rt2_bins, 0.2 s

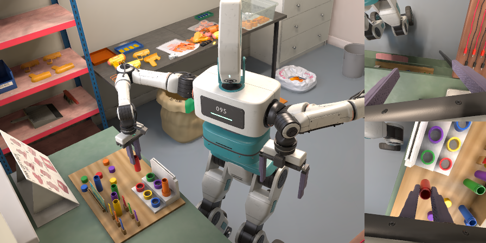R 354 -330 129, 0 0 -100, 100 -4 0, 27. L 289 333 284, 0 0 -100, 0 100 0, 128. Base. Camera 1161 690 1259, -60 -53 -60, -61 79 -9

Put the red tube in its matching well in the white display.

0 150 152 130 127 129 104 214 128 128 128 128 128 128 0 128 128 128
